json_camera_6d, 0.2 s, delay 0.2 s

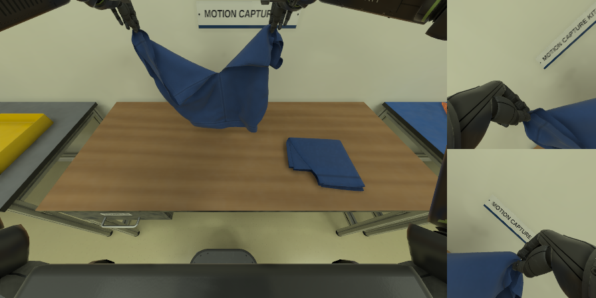R 152 -377 460, 0 22 98, 0 -98 22, 0, tips 13 33 105, 17 45 106, 3 42 106, -10 38 102, -23 40 91. L -273 -379 460, 0 23 97, 0 97 -23, 0, tips 13 -33 106, 18 -44 106, 4 -44 106, -10 -38 102, -24 -40 92. Base. Head 0 52. Camera 1440, 0 -62 -79
{"right": {"position": [0.152, -0.377, 0.460], "rotation": [-1.000, 0.002, -0.002, -0.002, -0.975, 0.221], "gripper": 0.000, "thumb": [0.013, 0.033, 0.105], "index": [0.017, 0.045, 0.106], "middle": [0.003, 0.042, 0.106], "ring": [-0.010, 0.038, 0.102], "little": [-0.023, 0.040, 0.091]}, "left": {"position": [-0.273, -0.379, 0.460], "rotation": [1.000, -0.002, 0.002, 0.002, 0.972, -0.233], "gripper": 0.000, "thumb": [0.013, -0.033, 0.106], "index": [0.018, -0.044, 0.106], "middle": [0.004, -0.044, 0.106], "ring": [-0.010, -0.038, 0.102], "little": [-0.024, -0.040, 0.092]}, "base": [0.000, 0.000, 0.000], "head": [0.000, 0.900]}

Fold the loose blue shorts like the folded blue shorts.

{"right": {"position": [0.152, -0.377, 0.459], "rotation": [-1.000, 0.001, -0.002, -0.002, -0.975, 0.220], "gripper": 0.000, "thumb": [0.017, 0.065, 0.087], "index": [0.016, 0.025, 0.097], "middle": [0.004, 0.030, 0.100], "ring": [-0.010, 0.038, 0.102], "little": [-0.023, 0.040, 0.091]}, "left": {"position": [-0.274, -0.379, 0.459], "rotation": [1.000, -0.001, 0.002, 0.002, 0.973, -0.233], "gripper": 0.000, "thumb": [0.018, -0.070, 0.086], "index": [0.015, -0.022, 0.096], "middle": [0.004, -0.034, 0.101], "ring": [-0.010, -0.039, 0.103], "little": [-0.023, -0.041, 0.092]}, "base": [0.000, 0.000, 0.000], "head": [-0.002, 0.900]}
